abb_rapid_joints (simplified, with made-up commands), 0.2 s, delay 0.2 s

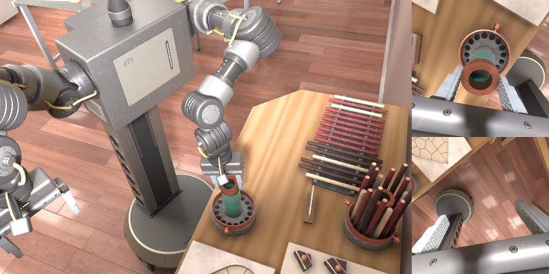R joints -13 140 18 102 -75 46 123, 420 -480 1248, 0 0 -100, 0 -100 0, 110. L joints 108 -13 -113 89 -69 13 -43, 481 -51 983, 11 8 -99, -81 -57 -14, 57. Torso joints 765. Base. Camera 901 -459 1813, -53 44 -73, 71 70 -10
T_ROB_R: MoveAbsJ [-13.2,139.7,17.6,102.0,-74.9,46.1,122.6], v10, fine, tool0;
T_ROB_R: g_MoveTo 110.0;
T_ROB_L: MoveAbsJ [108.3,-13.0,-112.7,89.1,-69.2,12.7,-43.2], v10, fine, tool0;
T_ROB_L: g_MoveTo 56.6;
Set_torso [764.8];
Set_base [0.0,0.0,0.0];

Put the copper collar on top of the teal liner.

T_ROB_L: MoveAbsJ [106.6,-9.8,-111.8,87.0,-67.1,16.6,-47.5], v80, fine, tool0;
T_ROB_L: g_MoveTo 46.6;
